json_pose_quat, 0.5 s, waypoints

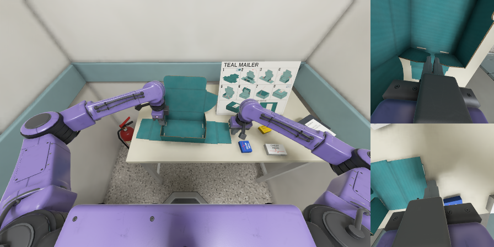R 477 -270 19, 10 0 -100, -6 -100 0, 0. L 505 122 73, 1 0 -100, -100 6 -1, 8. Base. Head 0 55. Camera 117 -1 610, 58 0 -82, 0 -100 0
{"right": {"position": [0.477, -0.270, 0.019], "rotation": [0.001, -0.998, 0.030, -0.050], "gripper": 0.000}, "left": {"position": [0.505, 0.122, 0.073], "rotation": [0.004, -0.685, 0.728, -0.003], "gripper": 0.008}, "base": [0.000, 0.000, 0.000], "head": [-0.001, 0.961]}

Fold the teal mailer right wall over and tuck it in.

{"right": {"position": [0.480, -0.257, 0.013], "rotation": [0.000, -0.998, 0.030, -0.051]}, "left": {"position": [0.507, 0.123, 0.057], "rotation": [-0.001, -0.685, 0.728, 0.002], "gripper": 0.013}, "base": [0.000, 0.000, -0.001]}
